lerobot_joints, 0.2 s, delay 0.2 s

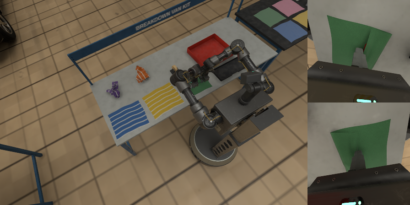R joints 110 5 -117 102 -62 14 98, 487 -57 23, 0 0 -100, -100 3 0, 0. L joints 110 7 -116 103 -63 14 93, 486 64 24, 0 0 -100, 100 -3 0, 0. Torso joints 604. Base. Camera -134 696 1407, 43 -15 -89, -48 -87 -9
{"right_j1.pos": 110.0, "right_j2.pos": 5.3, "right_j3.pos": -116.9, "right_j4.pos": 102.4, "right_j5.pos": -61.7, "right_j6.pos": 14.1, "right_j7.pos": 97.5, "right_grip.pos": 0, "left_j1.pos": 109.7, "left_j2.pos": 6.7, "left_j3.pos": -116.2, "left_j4.pos": 103.2, "left_j5.pos": -62.6, "left_j6.pos": 13.8, "left_j7.pos": 93.5, "left_grip.pos": 0, "t1.pos": 603.7, "forward.pos": 0.0, "left.pos": 0.0, "turn_left.pos": 0.0}

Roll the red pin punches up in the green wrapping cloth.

{"right_j1.pos": 109.2, "right_j2.pos": 5.2, "right_j3.pos": -117.2, "right_j4.pos": 102.1, "right_j5.pos": -61.5, "right_j6.pos": 13.4, "right_j7.pos": 97.3, "right_grip.pos": 0, "left_j1.pos": 108.8, "left_j2.pos": 6.5, "left_j3.pos": -116.5, "left_j4.pos": 103.0, "left_j5.pos": -62.4, "left_j6.pos": 12.9, "left_j7.pos": 93.4, "left_grip.pos": 0, "t1.pos": 603.8, "forward.pos": 0.0, "left.pos": 0.0, "turn_left.pos": 0.0}
